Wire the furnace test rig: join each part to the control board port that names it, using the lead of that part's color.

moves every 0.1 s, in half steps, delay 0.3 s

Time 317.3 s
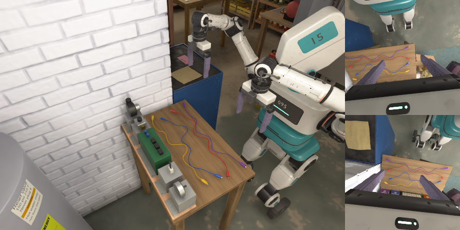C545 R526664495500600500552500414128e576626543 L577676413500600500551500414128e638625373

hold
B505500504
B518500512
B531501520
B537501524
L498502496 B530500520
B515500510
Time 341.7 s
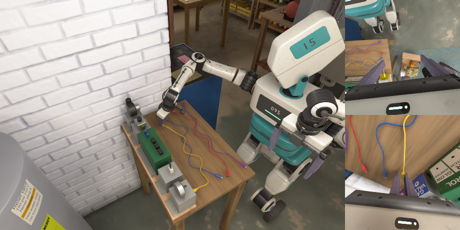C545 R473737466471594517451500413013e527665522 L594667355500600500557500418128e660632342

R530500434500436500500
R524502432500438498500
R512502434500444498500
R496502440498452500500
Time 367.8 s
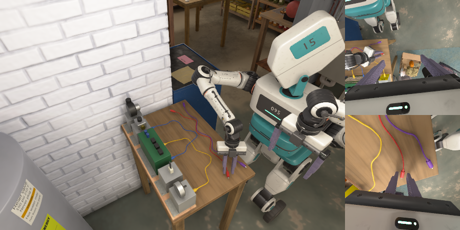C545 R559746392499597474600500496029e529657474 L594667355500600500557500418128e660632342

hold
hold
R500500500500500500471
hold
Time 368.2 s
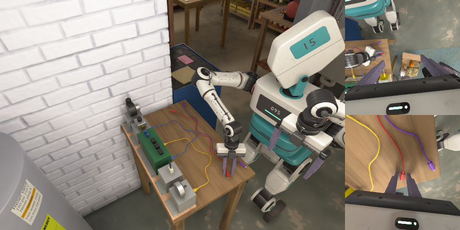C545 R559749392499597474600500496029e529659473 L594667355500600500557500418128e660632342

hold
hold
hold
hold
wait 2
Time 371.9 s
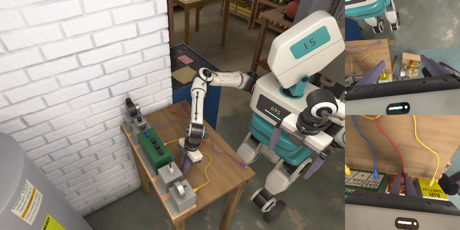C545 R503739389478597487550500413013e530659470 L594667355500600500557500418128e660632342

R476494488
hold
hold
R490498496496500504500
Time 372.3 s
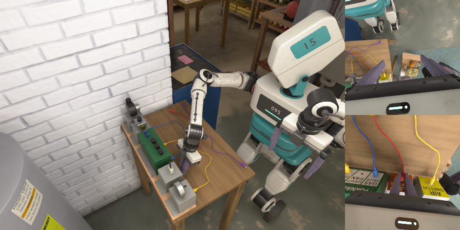C545 R501739388478597488550500413013e530660469 L594667355500600500557500418128e660632342

R500500502498500502500
R504500502500500500500
hold
hold
R502500502500500498516
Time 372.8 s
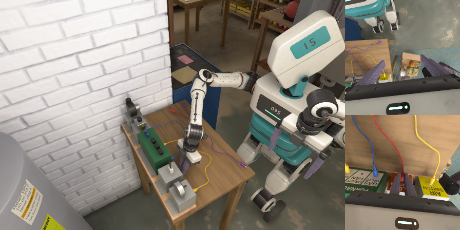C545 R501739388478597487550500413013e530659470 L594667355500600500557500418128e660632342

hold
hold
hold
hold
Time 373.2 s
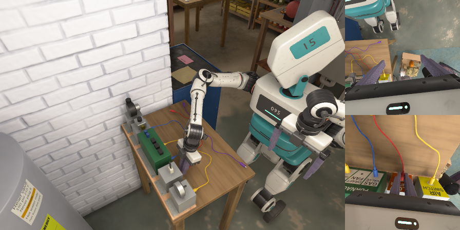C545 R501739388478597487550500413013e530660470 L594667355500600500557500418128e660632342

hold
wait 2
R502486500
R502470500
R500462508500502500500
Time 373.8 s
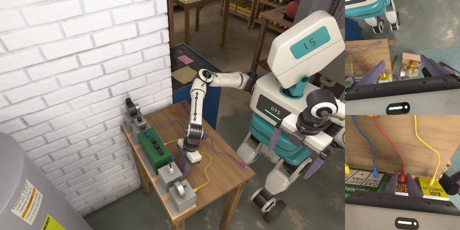C545 R502739389478597487550500413029e530660470 L594667355500600500557500418128e660632342

R502468518500504500500
R502482536500508500500e500474532
R502494552500512500500e496476546
R502498572500518500500
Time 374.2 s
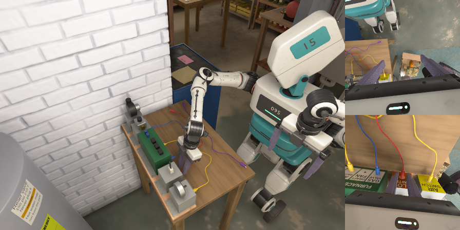C545 R502733389478597488549500413029e530657471 L594667355500600500557500418128e660632342

R500500592500522500500
R499500610500524500500
R495500622502528500500e500484598
R491500626502530498500
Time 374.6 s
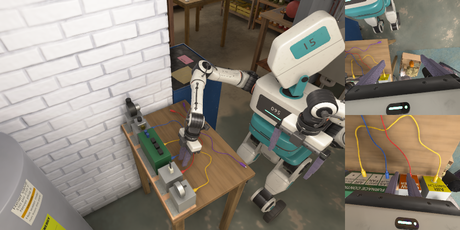C545 R502731400477597489541500409029e529653481 L594667355500600500557500418128e660632342

R489500628502530498500e503518608
R487502628502530500500e505534610
R485502628502530500500e513538608
R483500628502530500500e518546604
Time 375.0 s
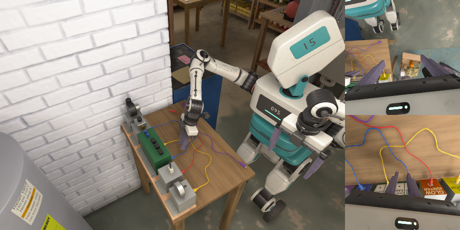C545 R501731423475597493525500403029e529650503 L594667355500600500557500418128e660632342

R481498630502530500500e528548600
R481500630502530498500e534554594
R481500628502530498500e538562586
R481500628502530500500
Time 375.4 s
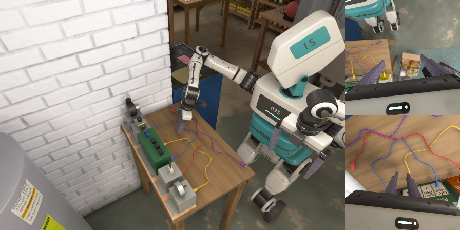C545 R498731454474597499499499400029e531659528 L594667355500600500557500418128e660632342

R481500626504530500500
R483502616504528500500
R484508600502524500500
R488520582502518500500
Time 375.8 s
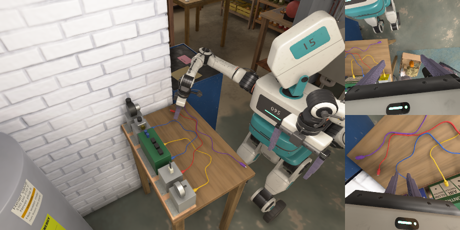C545 R495731478475597504480499402029e540672548 L594668355500600500557500418128e660632342

R492530564502514500500
R494530544502510500500
R496526526502506500500
R498514512
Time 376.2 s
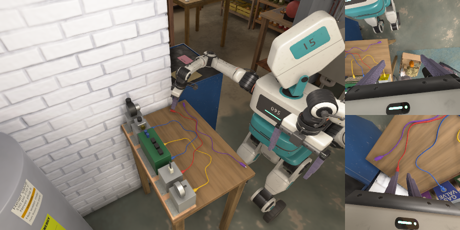C545 R491732502476597509462499408029e549683557 L594667355500600500557500418128e660632342

hold
hold
R498514496
R494530494500496500500
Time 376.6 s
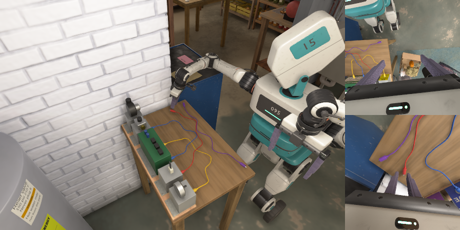C545 R490739510477597511456500410029e553687560 L594667355500600500557500418128e660632342

R494536494
R494534494500496500500
R498528496
R500520498
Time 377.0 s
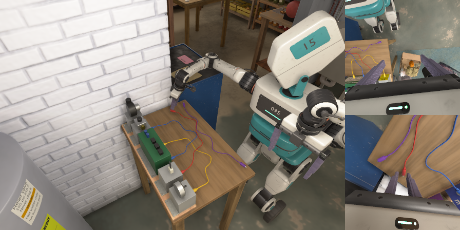C545 R490741510477597511456500410029e552687560 L594667355500600500557500418128e660632342

R500514500
R500510500
hold
hold
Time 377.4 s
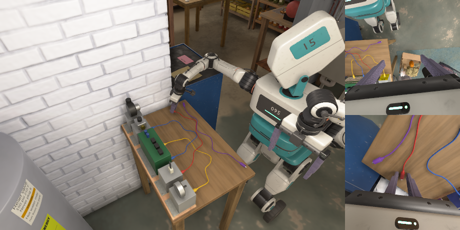C545 R489748509477597511458500409029e552687560 L594667355500600500557500418128e660632342

R500500500500500500471
hold
hold
hold
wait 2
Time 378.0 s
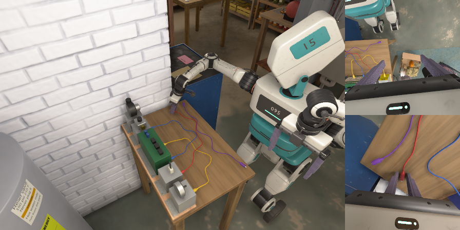C545 R489749509477597511458500409029e552687560 L594667355500600500557500418128e660632342

hold
hold
R500486500
R500470498500498500500
R496454484500492500500
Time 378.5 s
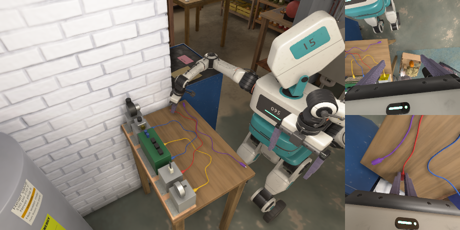C545 R489749509477597511458500409013e552687560 L594667355500600500557500418128e660632342

R494442466500484500500
R492438438500472500500
R492444414500460500500
R491462394500452500500
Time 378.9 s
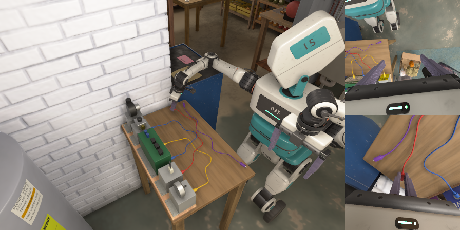C545 R489742506476597510462500407013e551686559 L594667355500600500557500418128e660632342

R491482384500448500500e456448446
R491494380500446500500
R487498380498448500500
R481504382498448500500
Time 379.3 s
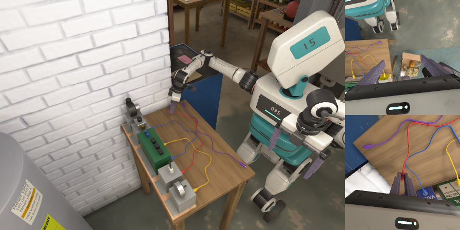C545 R487731487475597503493501400013e543677551 L594667355500600500557500418128e660632342

R471508384498450500500
R462520398498460502500
R458532418498472502500e472496430
R462532448498484502500e482498450
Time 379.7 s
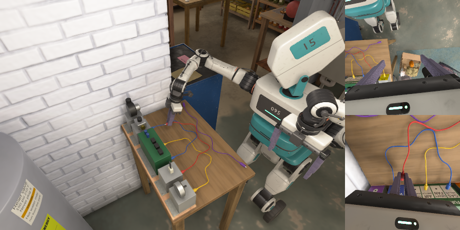C545 R484731461476597493532501405013e533668536 L594667355500600500557500418128e660632342

R470526474498494502500
R484516492498498500500
hold
hold
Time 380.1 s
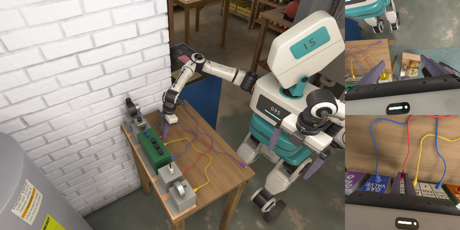C545 R476737445478597488549501413013e526666520 L594667355500600500557500418128e660632342

hold
hold
R496500496
R494500490
R492500490
